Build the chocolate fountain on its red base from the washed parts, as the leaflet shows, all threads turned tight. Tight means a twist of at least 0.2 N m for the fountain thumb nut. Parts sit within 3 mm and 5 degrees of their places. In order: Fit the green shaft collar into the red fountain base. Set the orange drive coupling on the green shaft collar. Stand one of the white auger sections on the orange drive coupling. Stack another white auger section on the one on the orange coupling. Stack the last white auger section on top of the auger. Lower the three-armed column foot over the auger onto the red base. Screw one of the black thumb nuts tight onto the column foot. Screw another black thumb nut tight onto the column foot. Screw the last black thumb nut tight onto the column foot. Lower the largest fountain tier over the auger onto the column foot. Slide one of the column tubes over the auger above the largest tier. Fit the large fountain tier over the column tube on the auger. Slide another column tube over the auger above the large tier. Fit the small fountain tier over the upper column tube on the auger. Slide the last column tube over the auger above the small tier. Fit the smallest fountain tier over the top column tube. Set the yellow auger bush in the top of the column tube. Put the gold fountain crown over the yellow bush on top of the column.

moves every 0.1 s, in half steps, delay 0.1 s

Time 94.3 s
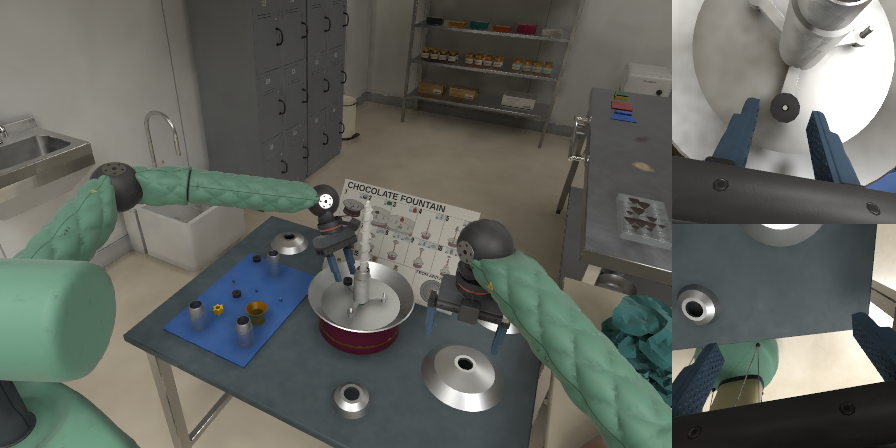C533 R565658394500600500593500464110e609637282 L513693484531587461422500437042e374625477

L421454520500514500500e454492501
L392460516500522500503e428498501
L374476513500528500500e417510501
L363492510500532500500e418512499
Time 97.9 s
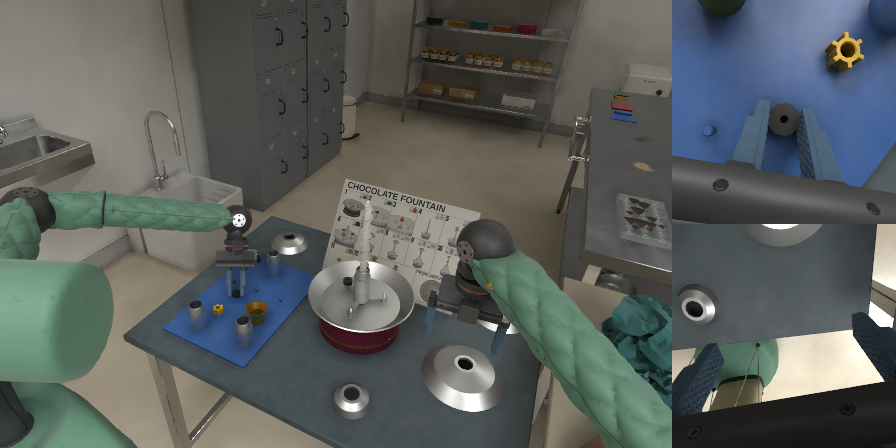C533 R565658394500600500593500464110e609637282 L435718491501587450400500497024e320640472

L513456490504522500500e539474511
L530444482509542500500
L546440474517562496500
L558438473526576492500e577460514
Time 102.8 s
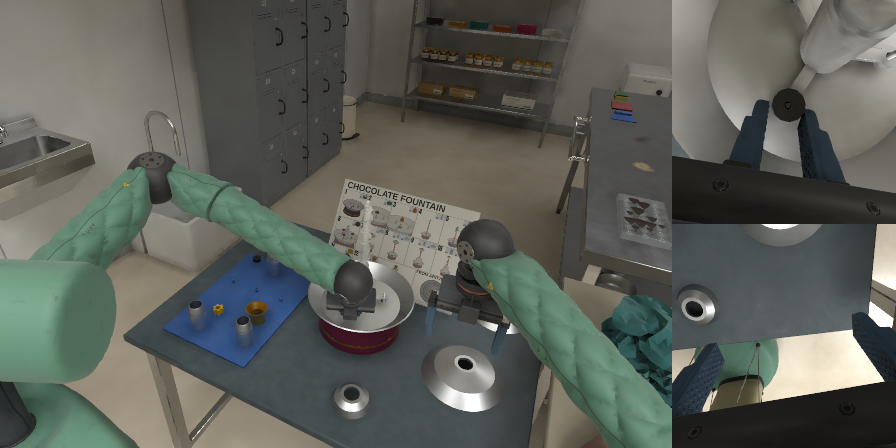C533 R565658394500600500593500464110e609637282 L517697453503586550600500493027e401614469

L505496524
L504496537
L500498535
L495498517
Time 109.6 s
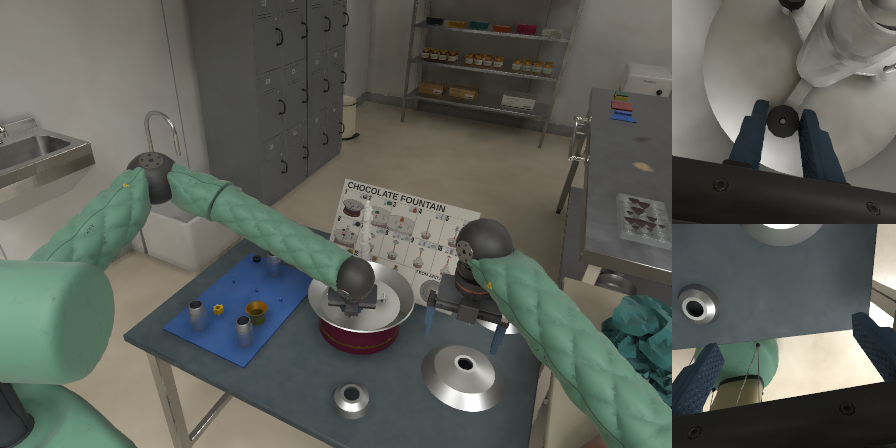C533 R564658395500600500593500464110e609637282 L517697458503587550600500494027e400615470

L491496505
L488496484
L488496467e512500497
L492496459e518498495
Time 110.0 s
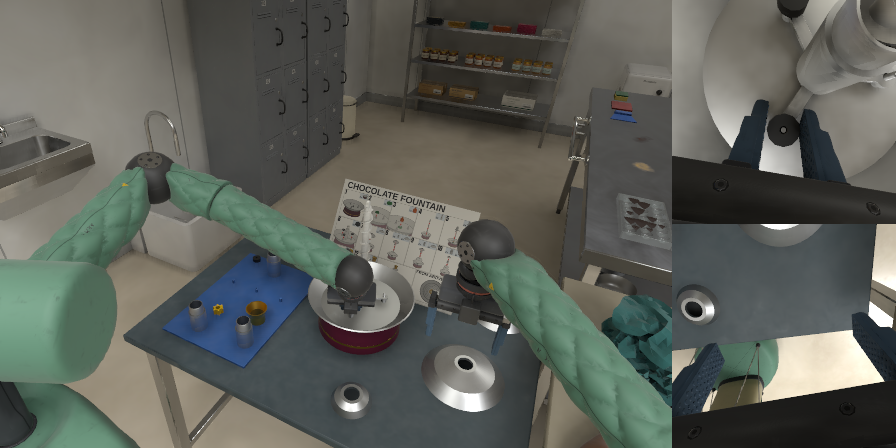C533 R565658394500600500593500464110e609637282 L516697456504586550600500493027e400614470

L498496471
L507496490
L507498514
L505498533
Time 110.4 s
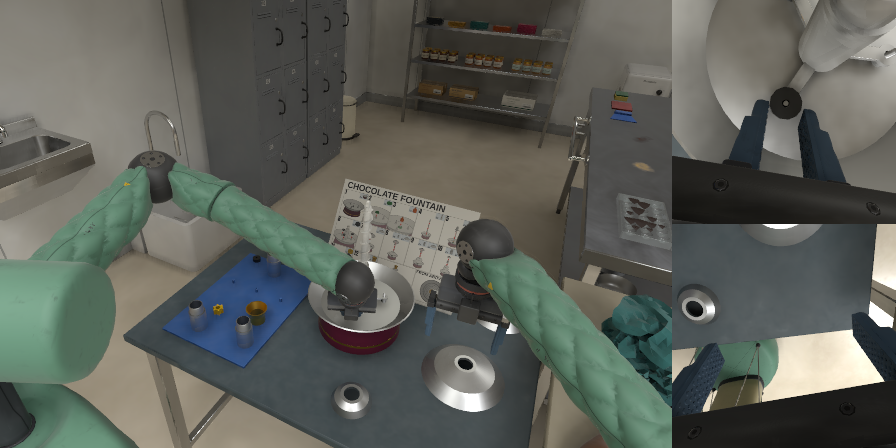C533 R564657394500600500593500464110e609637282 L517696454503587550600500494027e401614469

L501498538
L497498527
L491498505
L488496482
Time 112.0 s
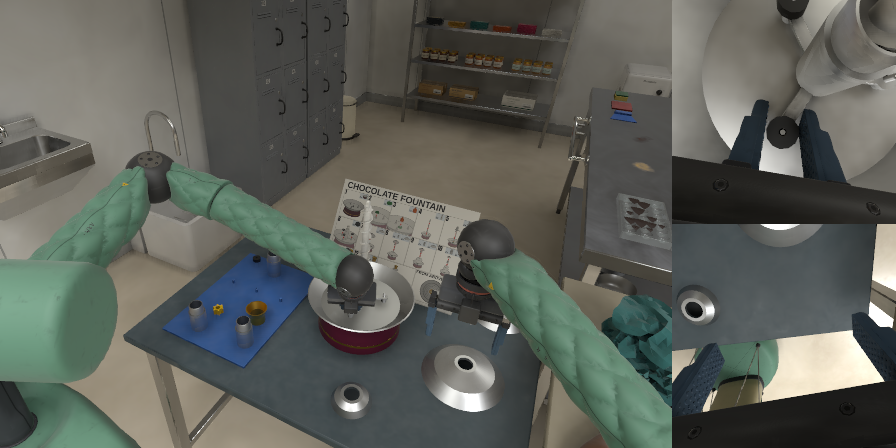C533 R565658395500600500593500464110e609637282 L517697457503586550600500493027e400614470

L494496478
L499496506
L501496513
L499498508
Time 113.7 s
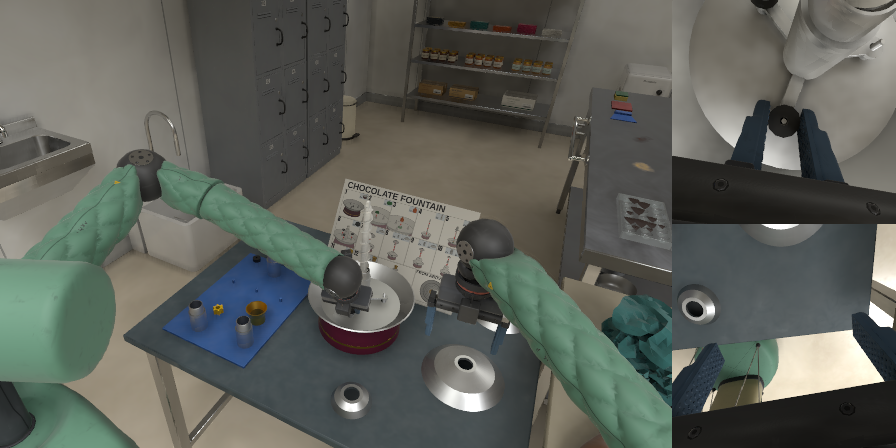C533 R565658394500600500593500464110e609637282 L517697456517586547594499467025e393614471

L497496497502540501500
L497496497500540500500
L496496498500526500500
L496496498
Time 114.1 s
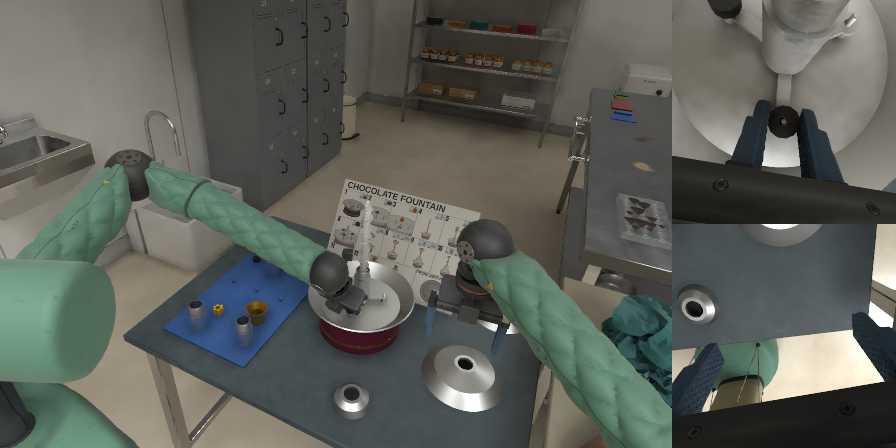C533 R565658394500600500593500464110e609637282 L517697456531586540580499440025e385616474

hold
hold
L496496498499502502517
hold
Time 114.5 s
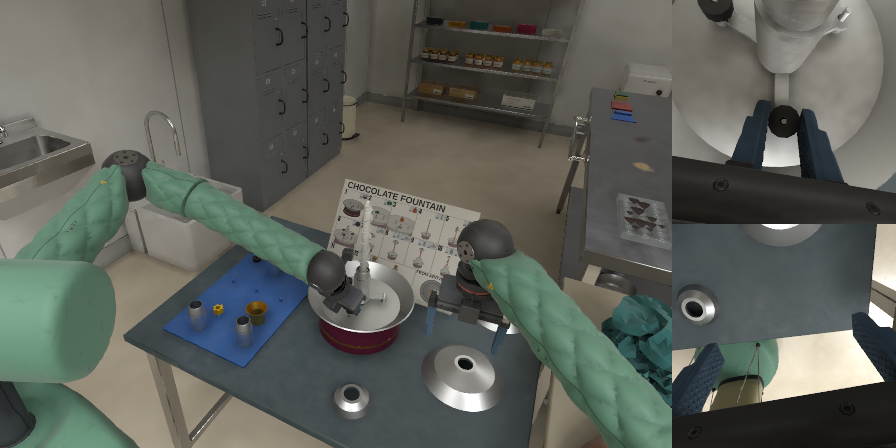C533 R565658394500600500593500464110e609637282 L517697456531586539579500438025e385615474

hold
hold
hold
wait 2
L491486490
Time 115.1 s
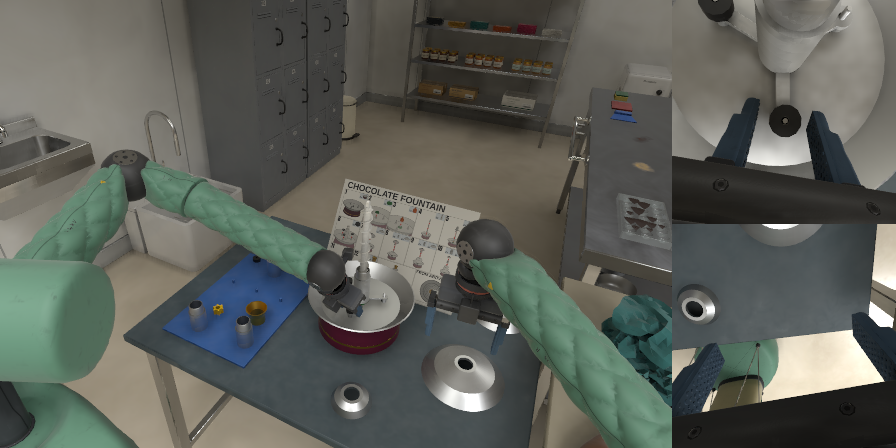C533 R565658394500600500593500464110e609637282 L517697456531587539578500438042e384615474

L484474482
L479466482e493482497
L471464485497500501500e486480496
L453458503494500504500
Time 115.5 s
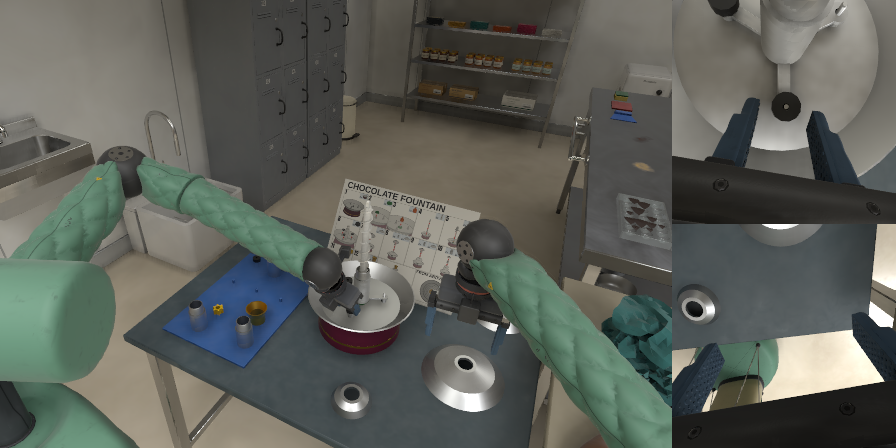C533 R565658394500600500593500464110e609637282 L514691453531587539578500438042e381610473

L435454524490500509500
L416448542485500513500
L403440552482500516500
L399440556479500517500e408488497
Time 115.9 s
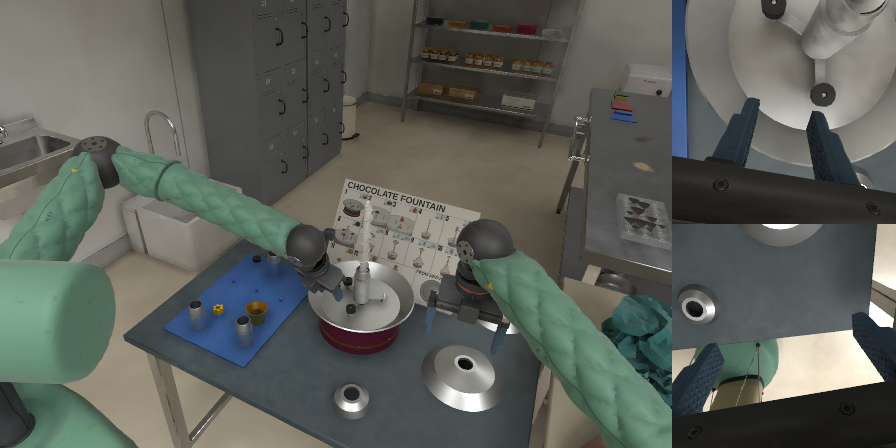C533 R565658395500600500593500464110e609637282 L499681459524592531578500438042e362606473

L401442557477500518500e417492494
L403442558477500518500e426498494
L401446561477500518500e431502494
L406452561479500517500e444504493
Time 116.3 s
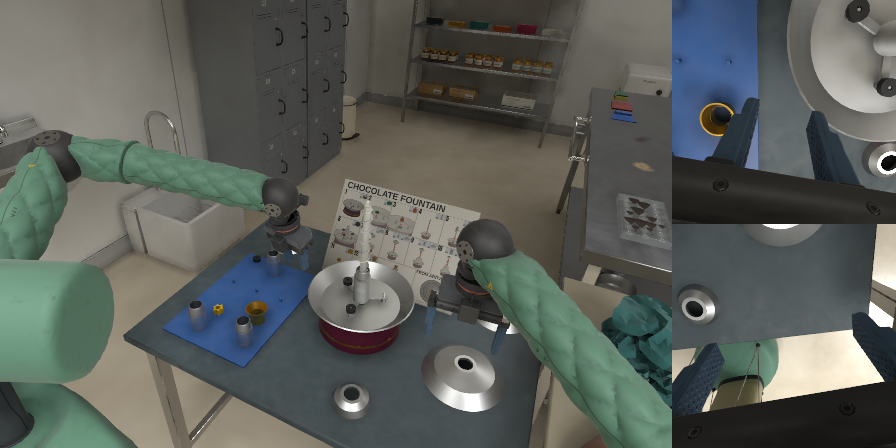C533 R565658394500600500593500464110e609637282 L477669472512598515578500438042e342604471

L409454563482498516500e451502492
L424462554485498513500e463506495
L442474542490500509500e477504497
L462482527e489506500
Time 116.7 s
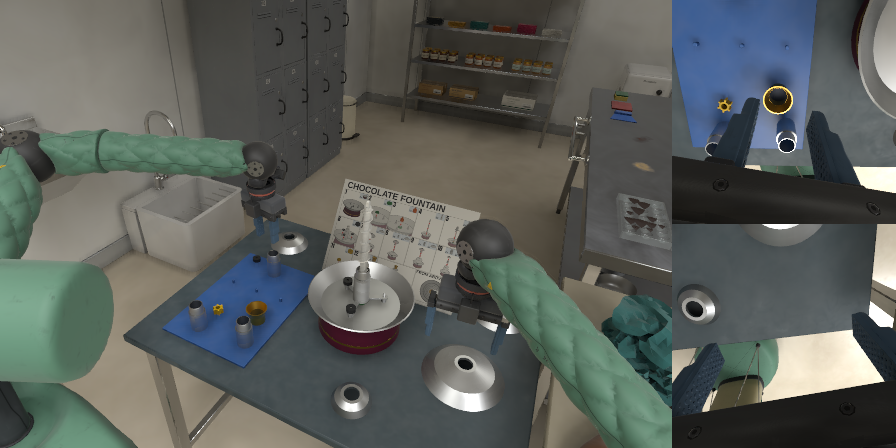C533 R565658394500600500593500464110e609637282 L459660484502600502579500438042e331604469

L476486516498500504500e499506502
L486492507e505504502
hold
hold
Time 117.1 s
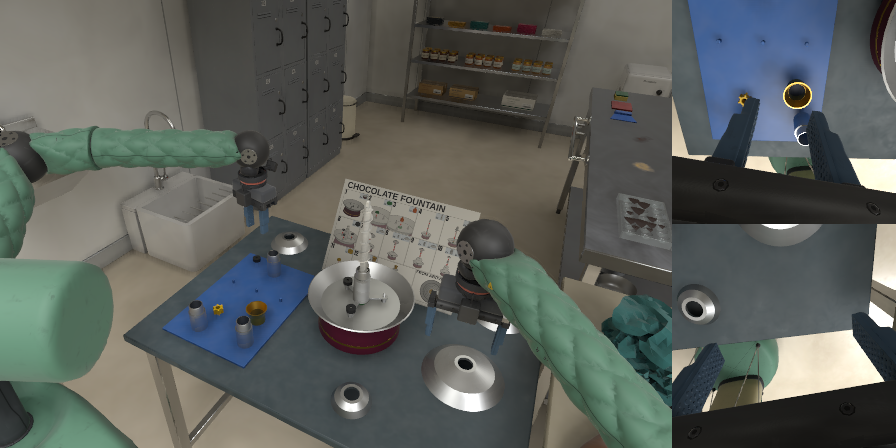C533 R565658394500600500593500464110e609637282 L455658488500600501578500438042e329604468

hold
B501504496
B505516485
B510529473
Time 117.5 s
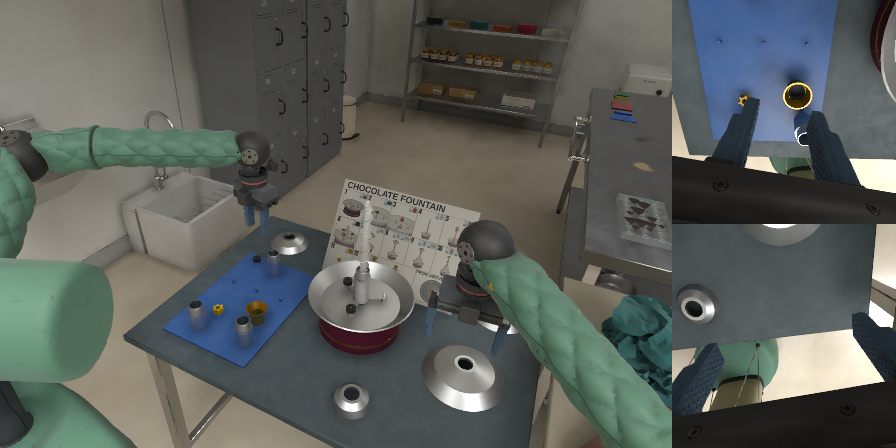C533 R565658393500600500592500462110e606637280 L457658488500600501577501437042e330604472

B513537466
B512534469
B508522481
R507500490502500501500
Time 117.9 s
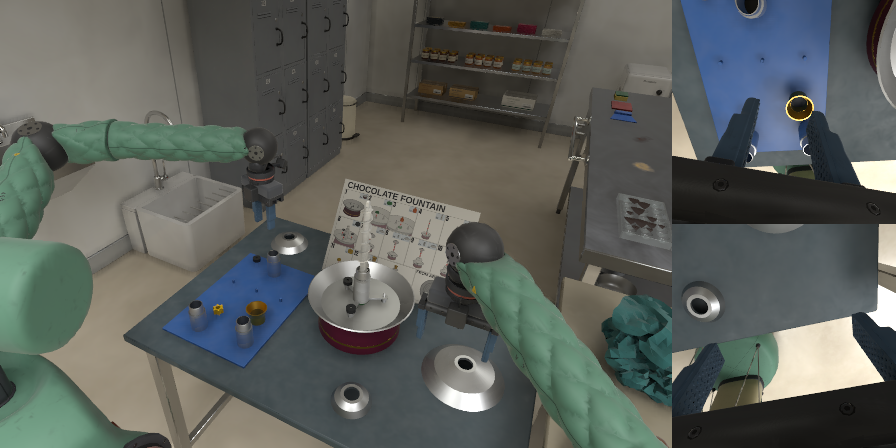C533 R559657391500600499589499454110e592637273 L460659495501600500572500430042e334604488

R507500490
hold
hold
hold
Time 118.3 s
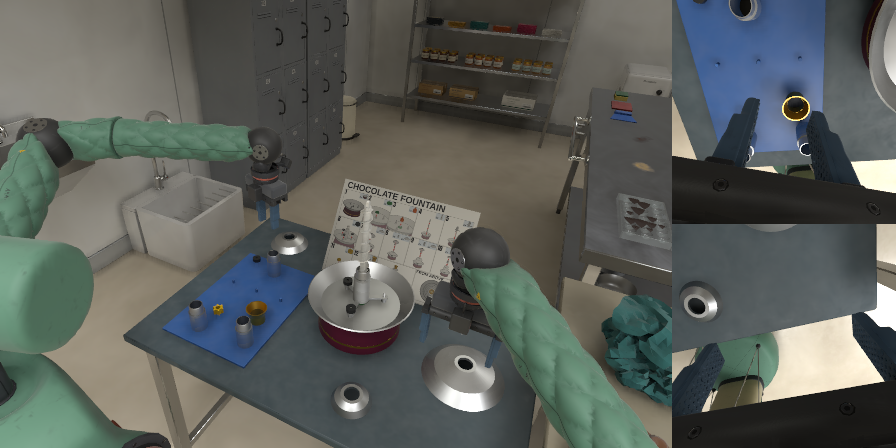C533 R561658389500600500589501454110e592637272 L462658493500600501571501430042e334604488

hold
hold
hold
R487500505500504500460 L502488505
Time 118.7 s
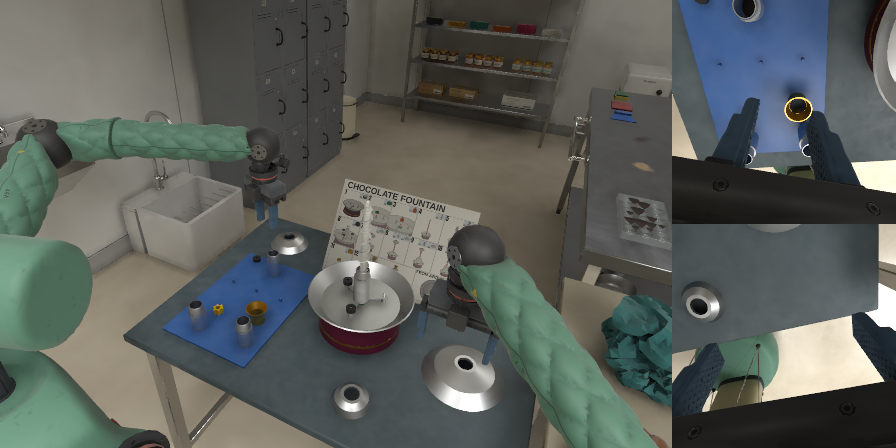C533 R560658390500600500589500454110e592637273 L461658494500600501572500430042e334604488

R469504515500508500460 L505478519
R441512525497516501460 L511460540
R414516528495526502460 L519446552e539486500
R394520528494534504460 L524434561e546480499
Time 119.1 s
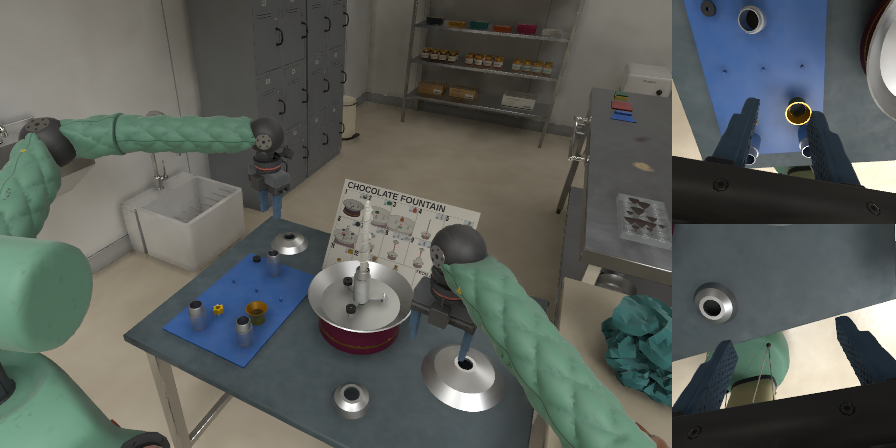C533 R548661395499600498582500443066e594636282 L464651502500600500572500430042e338602488

R382522529496540505500 L526430561500500500500e553482499
R379522532495546507500 L521440553e549486497
R378524534495550507500e505484603 L515454541e542490499
R376524540497552507500e501484607 L508466527
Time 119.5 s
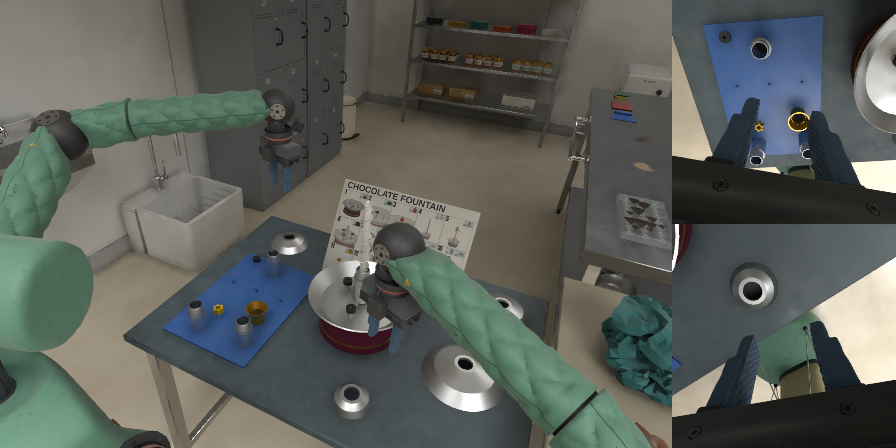C533 R523666401494600495559499419045e596632302 L469638514500600500572500430042e346597487

R376522544498554510500e494486613 L504478515
R383524549498556510500e492496612 L499490506
R386524555498558510500e486496616
R386526561499560513500e479496617
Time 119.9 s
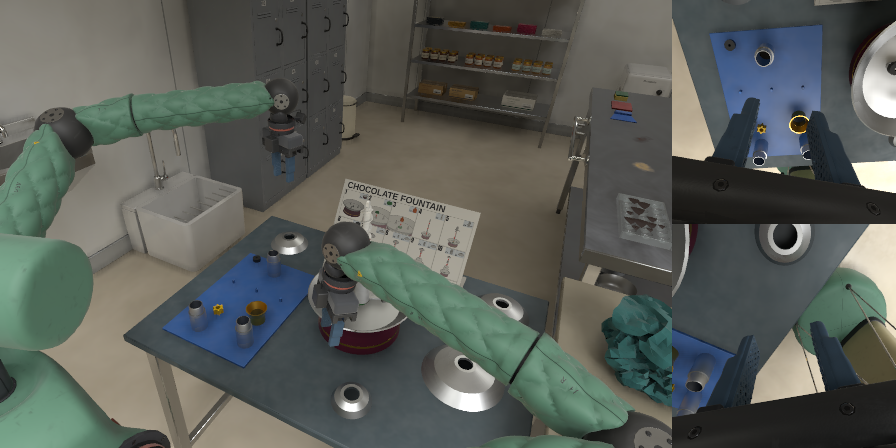C533 R497672412486599497519500402045e594629327 L470636516500600500572500430042e347596486

R391526566501560512500e474498613
R395528574501562512500e470500613
R399528580503564512500
R405528587506564511500
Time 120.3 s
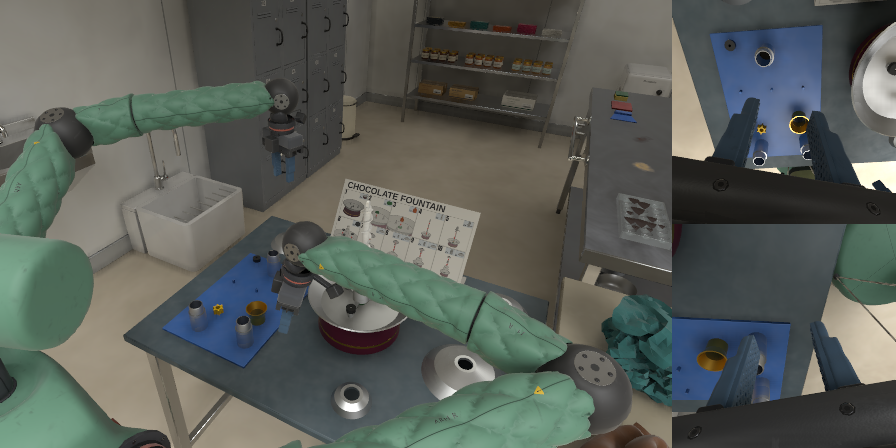C533 R474679428479598506473499404045e587627351 L470636516500600500572500430042e347596486

R412528592507564510500
R418528597507564510500e449506607
R427528601509562508500e445506600
R435528609510562507500e441512601
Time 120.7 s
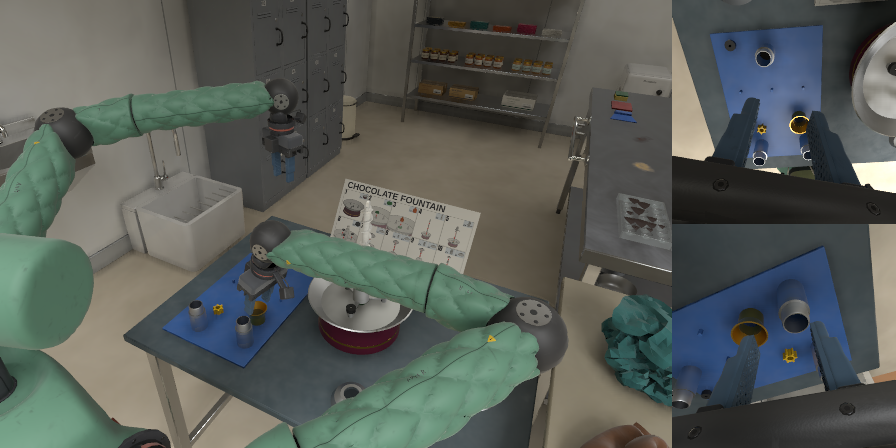C533 R456686450479596520431500428045e575627375 L470636516500600500572500430042e347596486

R444528613510562507500e439514595
R453528617513562506500
R462528617512560503500
R469526622512560503500
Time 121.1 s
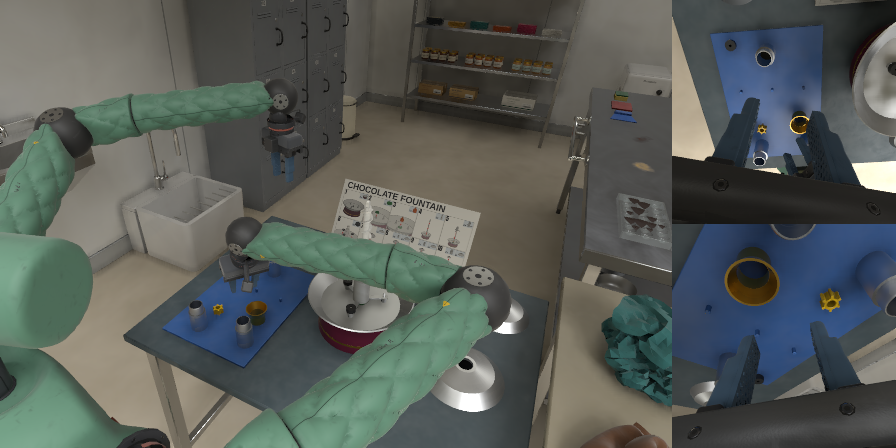C533 R445693475488593534406500467045e560629395 L470636517500600500572500430042e347596486

R477526623513558501500e426526579
R486528623513554501500e421522575
R493528626512552499500
R502526625512550499500
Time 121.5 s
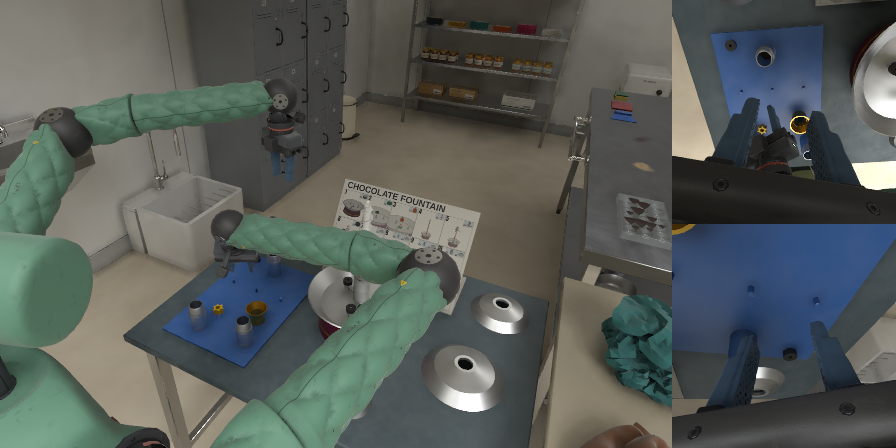C533 R440700502503590543400500508045e543633412 L469636517500600500572500430042e347596486

R509526620510546498500
R514526613508540497500
R517522601508534497500e427528547
R518520580508526497500e441524535
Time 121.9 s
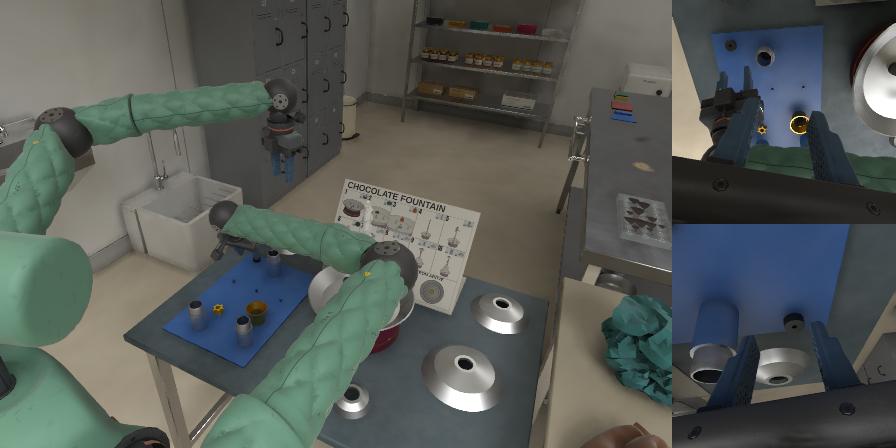C533 R442706527518588544407500538045e528638423 L470636517500600500572500430042e347596486

R515518557505518498500
R512520532503510499500
R509514510503504499500
R504506500
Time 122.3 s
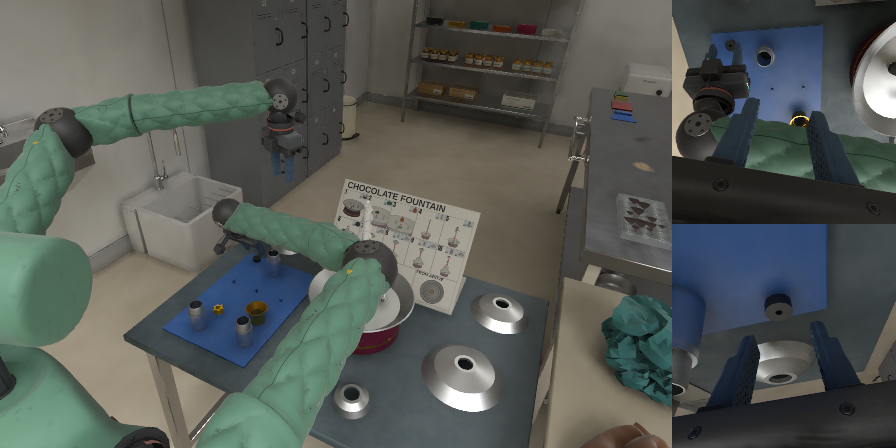C533 R444711535523587544411500546045e522641426 L470636517500600500572500430042e347596486

hold
hold
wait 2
R502498496 L503496497
R504496495 L504496495
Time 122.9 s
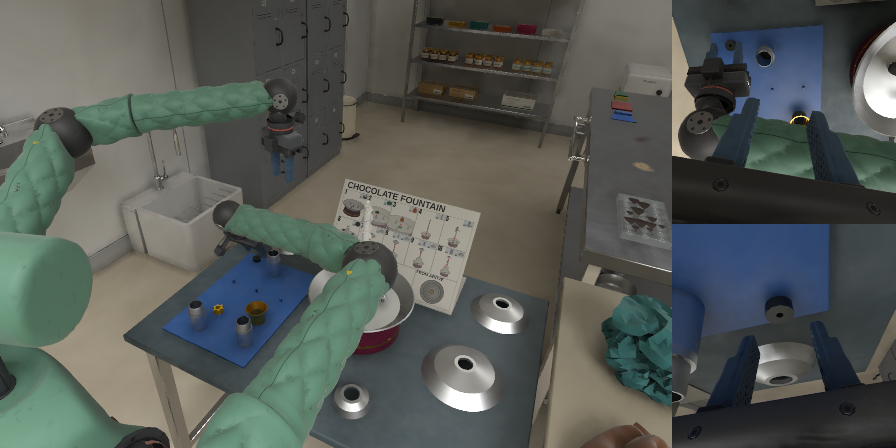C533 R444712535523587544411500546045e522641426 L470636517500600500572500430042e348596486

R504496495
L502498496
hold
hold
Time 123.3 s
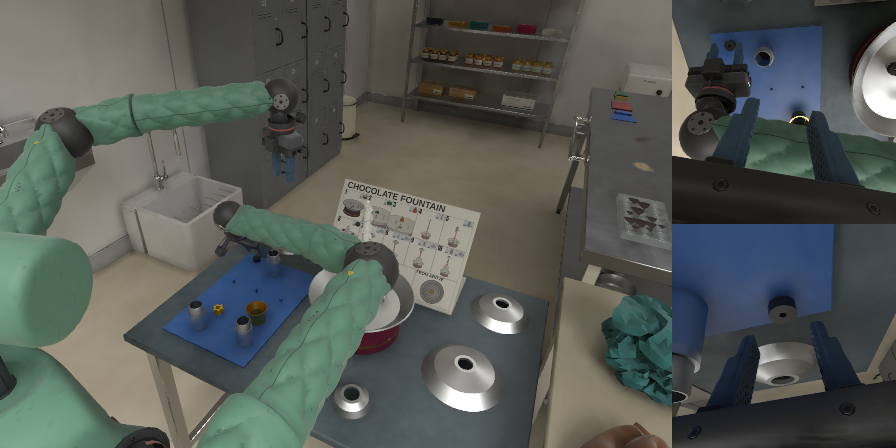C533 R444712535523587544411500546045e523641425 L470636516500600500572500430042e348596486

R501510498
R498524499
R498526499
R499522497
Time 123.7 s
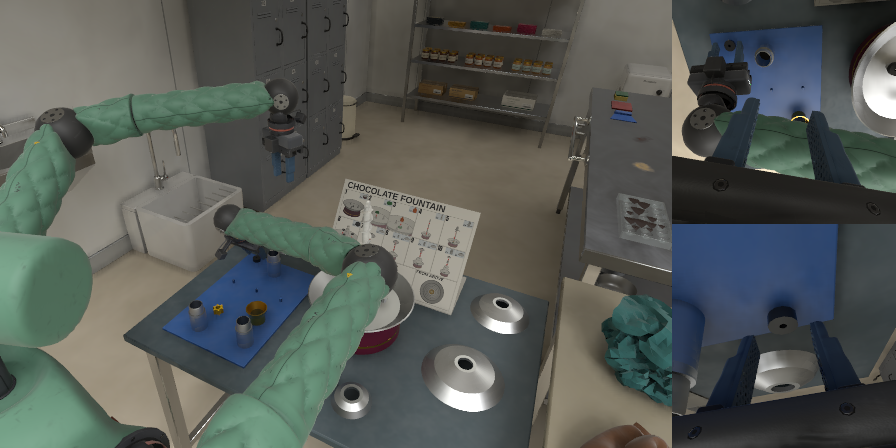C533 R444716535523587544411500546045e522644426 L470636516500600500572500430042e348596486

R501516498
R501510498
hold
hold
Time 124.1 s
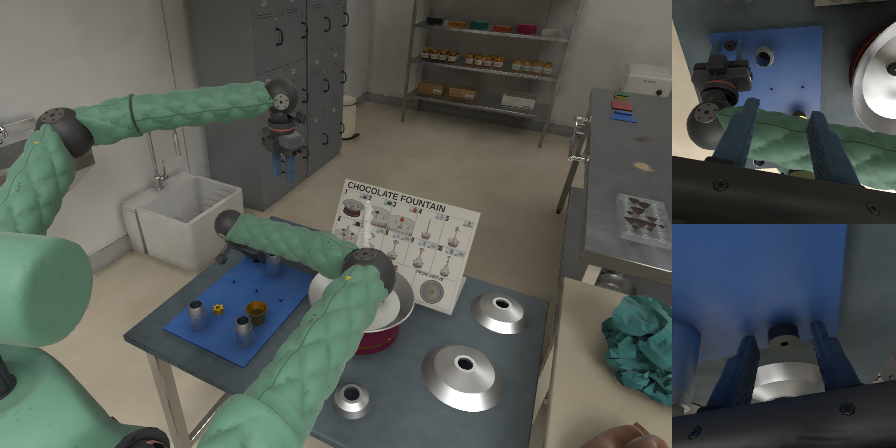C533 R444719535523587544411500546045e522646426 L470636516500600500572500430042e348596486

R502496496503500499460
R501498498501500498460
R499498497500500500460
R499496497500500500475
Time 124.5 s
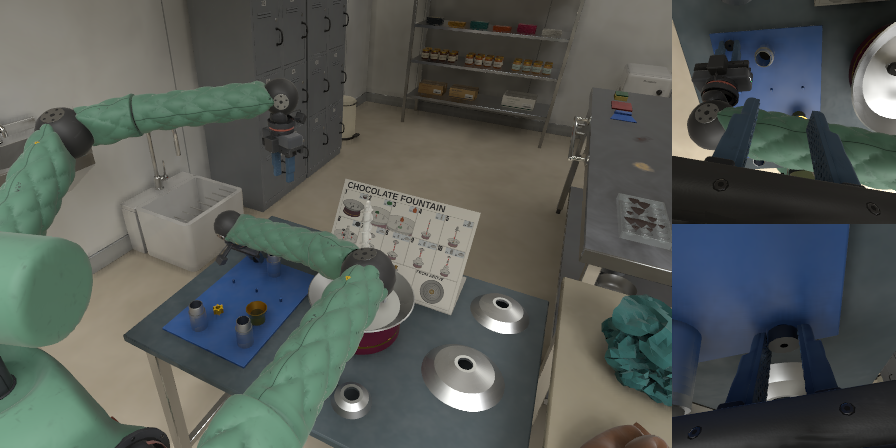C533 R444719535523586545411500546024e522646426 L470636516500600500572500430042e348596486

hold
hold
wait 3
R501480498
R500460496500498500500
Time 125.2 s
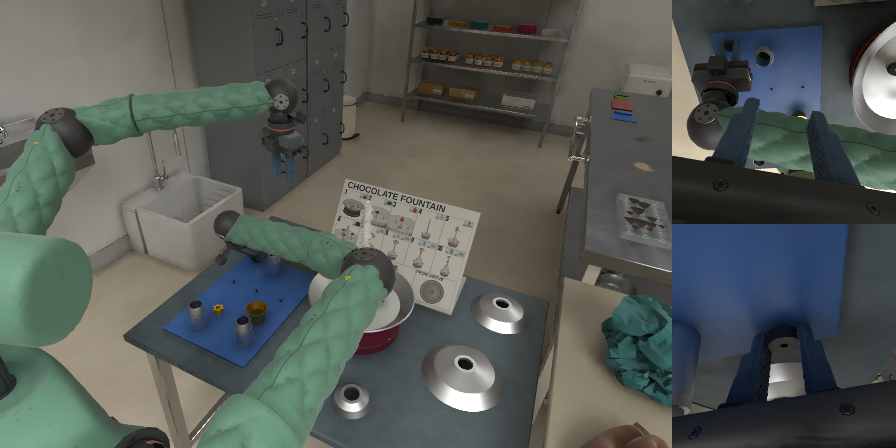C533 R444718535523586545411501546024e522645426 L470636516500600500572500430042e348596486

R499432493500492500500
R496404489499486502500e512460492
R495386476499482502500e522446484
R497380457502478501500
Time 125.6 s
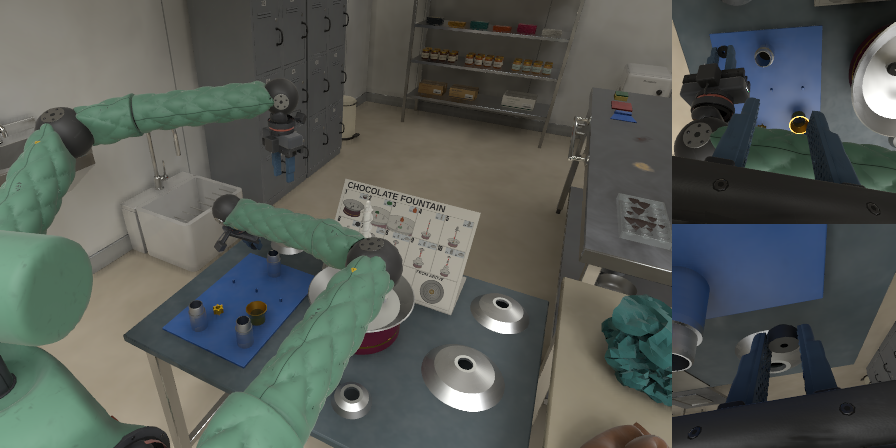C533 R443699533519587546407500537024e526634423 L470636516500600500572500430042e348596486

R498386440502476501500
R502388426500476500500
R504402417500474500500
R506406407500472500500
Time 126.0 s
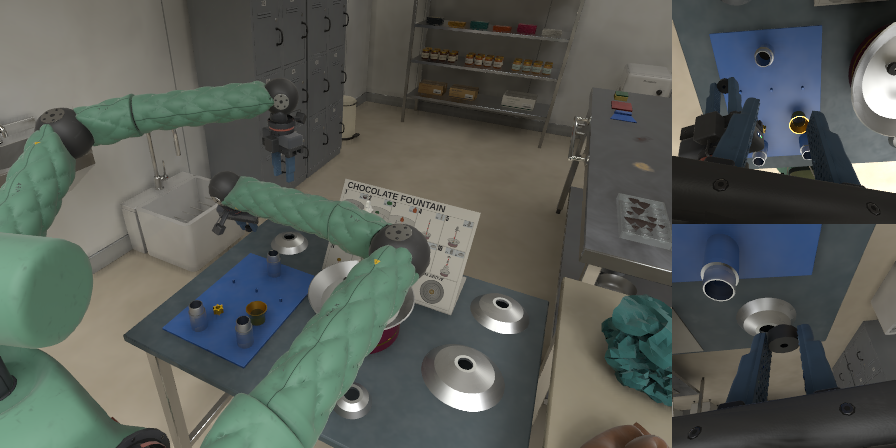C533 R443676518509586550402500519024e538622414 L470636516500600500572500430042e348596486

R513414401500470500500e565466441
R520420400500470500500 L500498496500500500536
R530422395498468499500 L499506488
R538430399496466500500 L496520479
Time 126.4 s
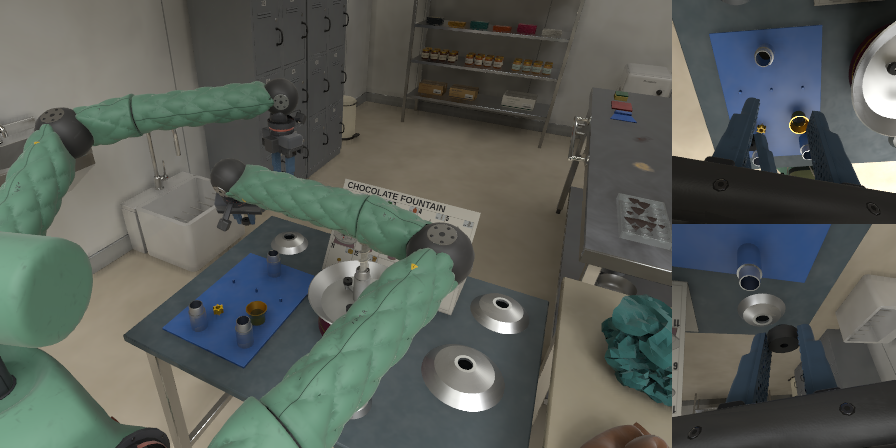C533 R446660499500585552400500499024e550615402 L470636516500600500572500430042e348596486

R553430403497464501500 L489542465
R566438409496464500500 L483558449e483528510
R582444413496464500500 L478574431e476530509
R591454422496464500500 L475580423e476534509
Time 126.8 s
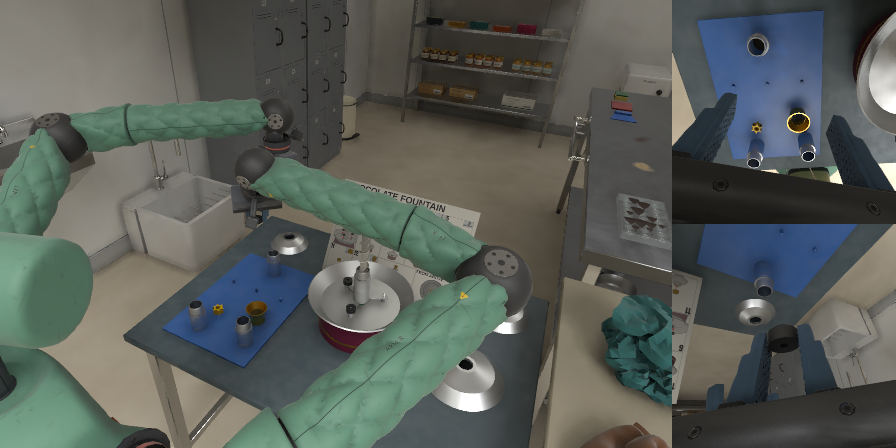C533 R461644476485587548405500469024e571613377 L466649505500600501572500430078e341601488

R602466431496462498500 L474586421e478538510
R612476438496460498500 L474586419e483538510
R614492445495462498500 L475582422e489538510
R619506452495462498500 L473586423e489540510
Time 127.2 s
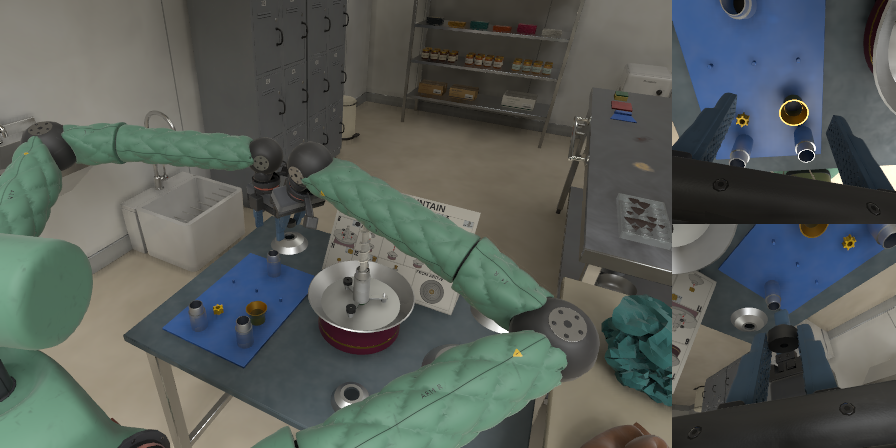C533 R485639462473588539418501443024e585621354 L461669488500600501572500430078e334607489

R621518459496462498500 L473590427e493540510
R621530463498462499500 L476594430e501546512
R616540474500468500500 L481590444e508548512
R611550485501472503500 L482586455e510544511
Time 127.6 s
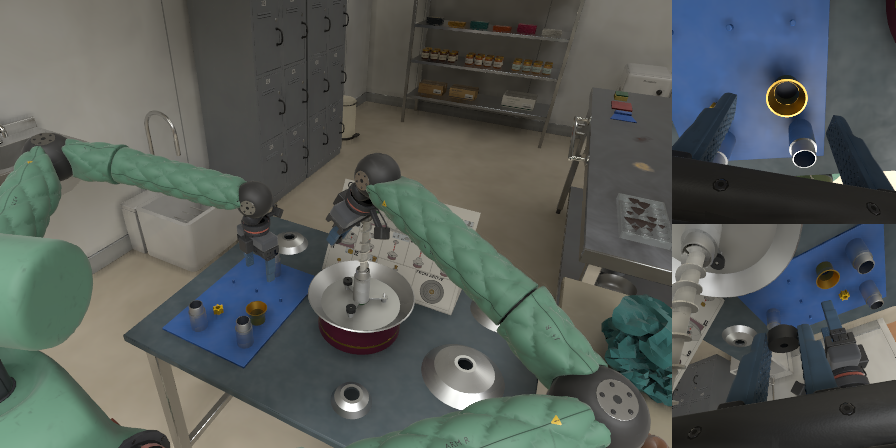C533 R508644455465588531435500424024e591629338 L457687474500600501572500430078e333613490

R604562502502478505500 L487578470e511538509
R594572519506484507500 L492564483
R575584539504488506500 L496542494
R556594553503490503500 L496524498
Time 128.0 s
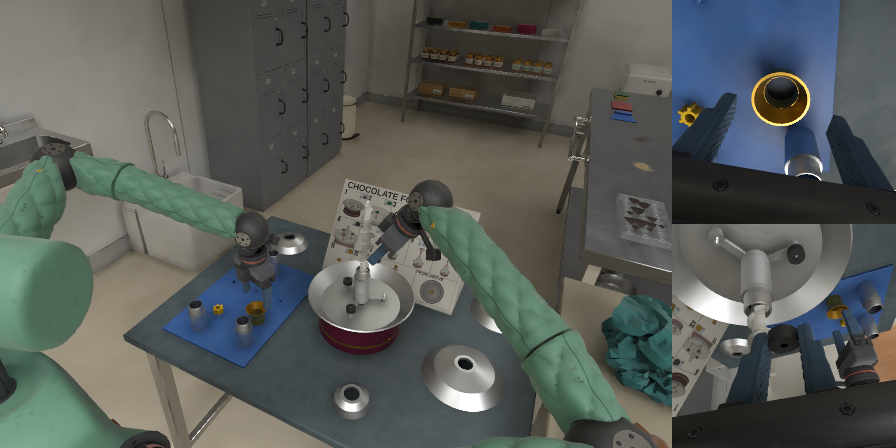C533 R532662459455585526449499414024e595643327 L455704469500600500572500430078e334622492

R533598558502490501500e492542542 L497508501
R519596552501490498500e489538550
R508584532500490496500e490534544 L497496497500500500500
R501570512498490495500e492532527
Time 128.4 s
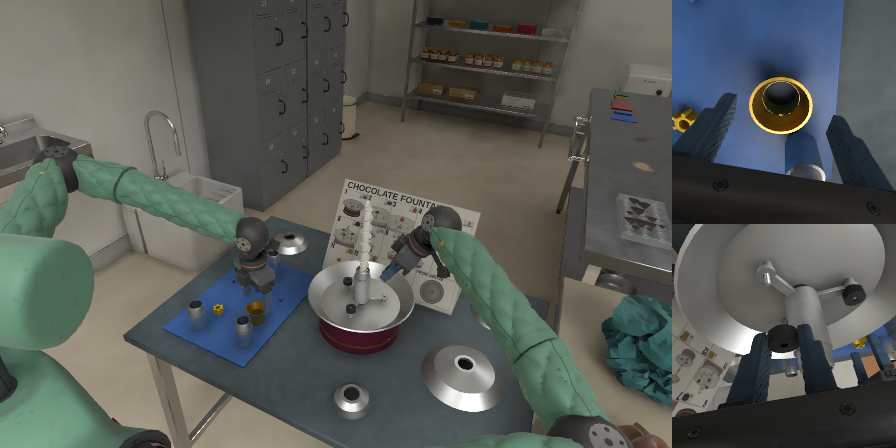C533 R538684469453585522456499410024e593651334 L455706469500600500572500430078e334623493

R497544503500492496500e495522517
R496528500e496512514
R496510498e497508512
hold
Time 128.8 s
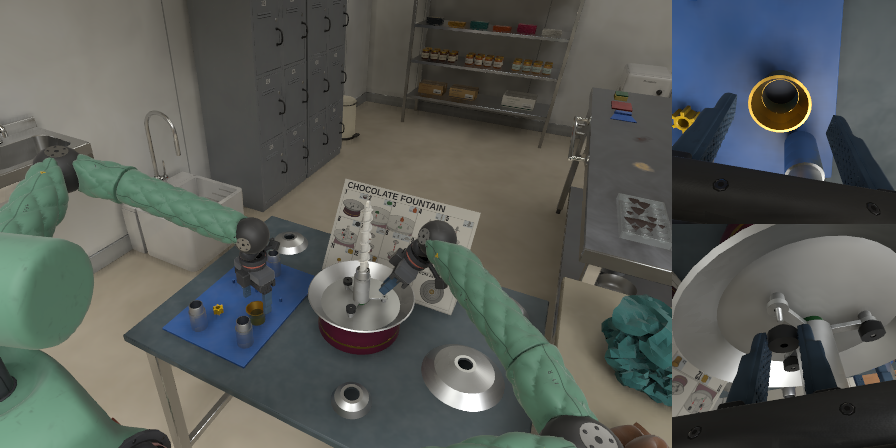C533 R538691470454586520459500409024e593654335 L455706468500600500572500430078e334623493

hold
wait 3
R496496500 L497498501
L495498502
R496496500
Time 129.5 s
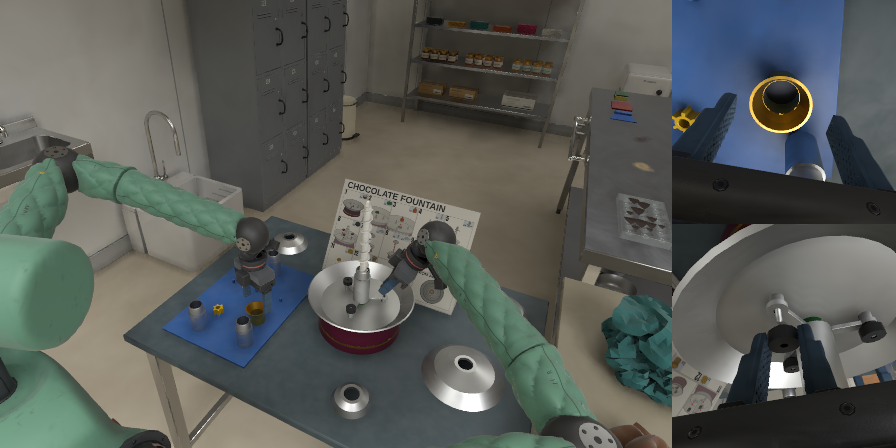C533 R538691470454586520459500409024e593654336 L454706469500600500572500430078e333623492

hold
hold
hold
R498500499
R500504500
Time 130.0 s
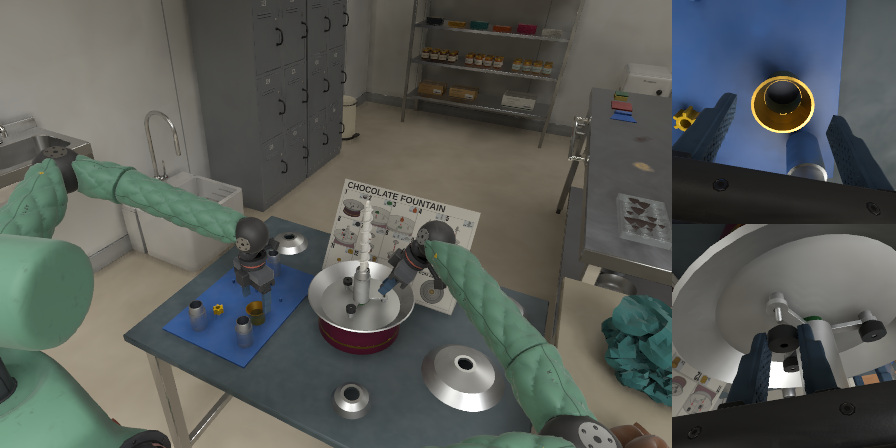C533 R538691470454586520459500409024e593654336 L454706469500600500572500430078e333623492

R499504502
R497504501
R498506499
R499506497
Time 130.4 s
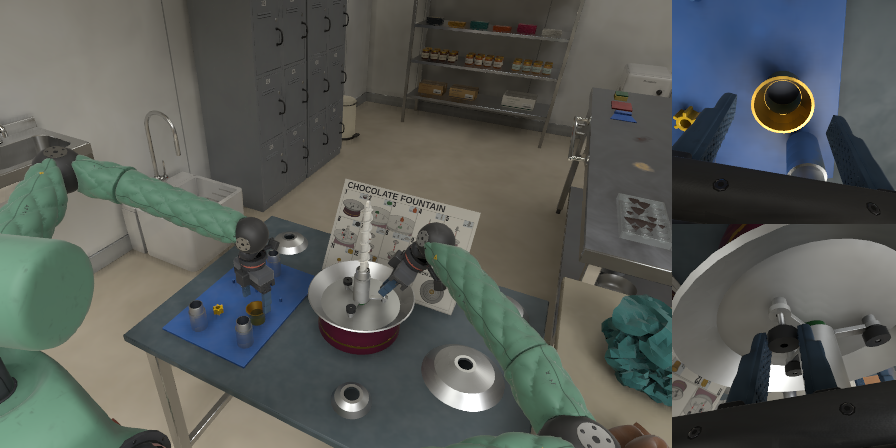C533 R538693470454586520459500409024e593655336 L454706469500600500572500430078e333623492

R498504499
R496504498
R496504498
R498504499
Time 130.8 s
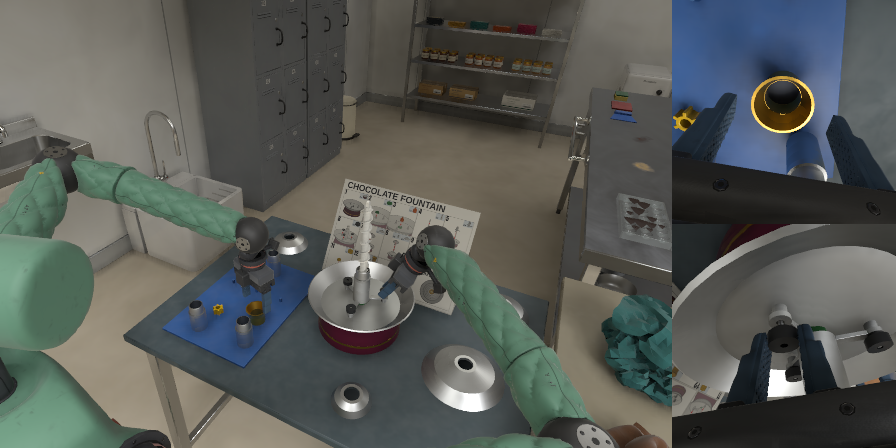C533 R538695470454586520459500409024e593655336 L454706469500600500572500430078e333623492

hold
hold
R498498499500500500510
hold
R496498498
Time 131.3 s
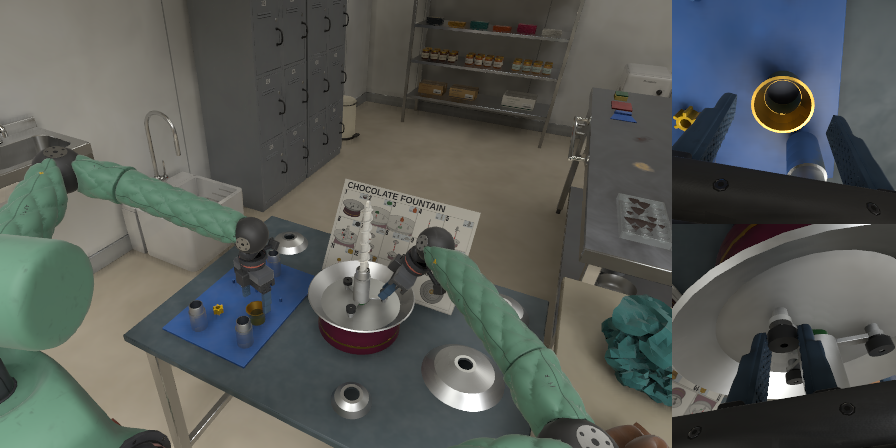C533 R538695470454586521459500409025e593656336 L454706469500600500572500430078e333623492

R492500499
R491502496501500498500
R505502489501500498492
R523498486
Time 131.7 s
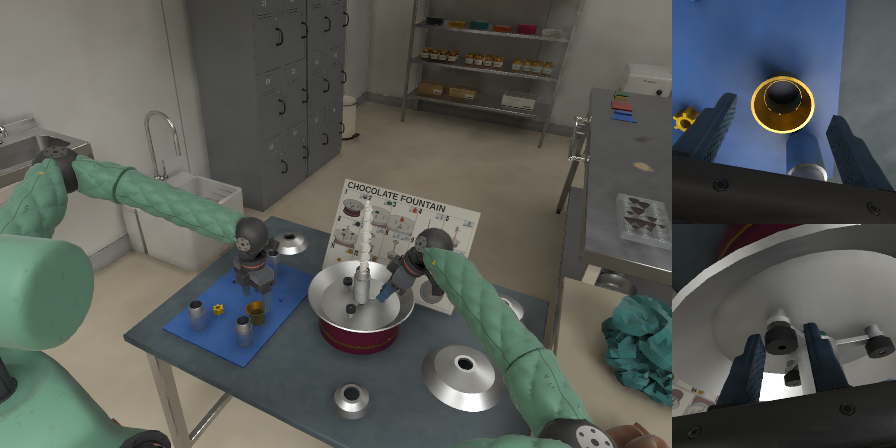C533 R537696469454587521459500409034e593656335 L454706469500600500572500430078e333623492

R523496497
R507496510
R485496513
R468496519
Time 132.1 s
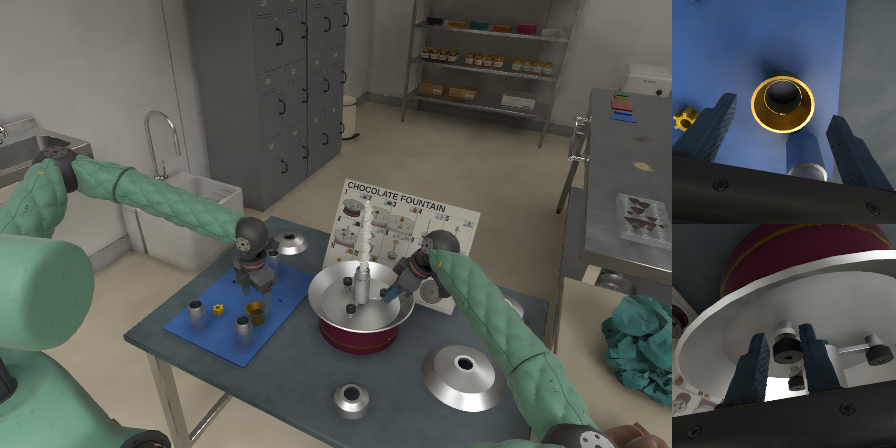C533 R541697469454587520459500409027e593656335 L454706469500600500572500430078e333623492

R464496517
R469496511
R488494497
R508494486
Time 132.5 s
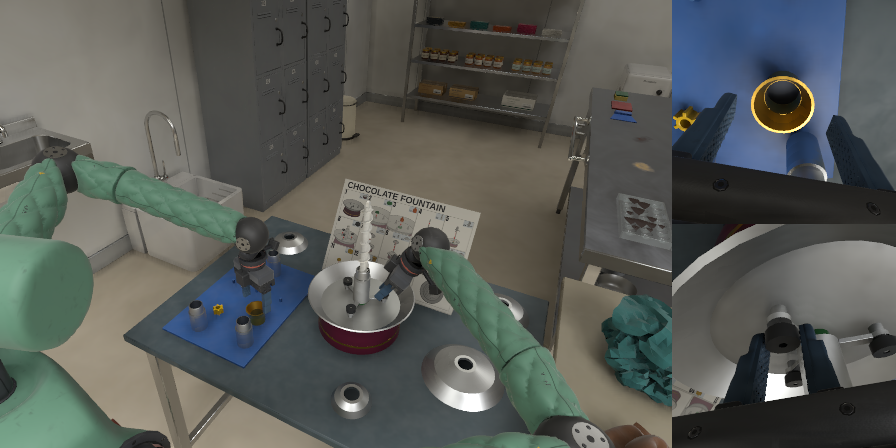C533 R535697471454587520459500409027e592657337 L454706469500600500572500430078e333623492

R525496478 L499496497
R531496479
R524496491
R507496505e496498520
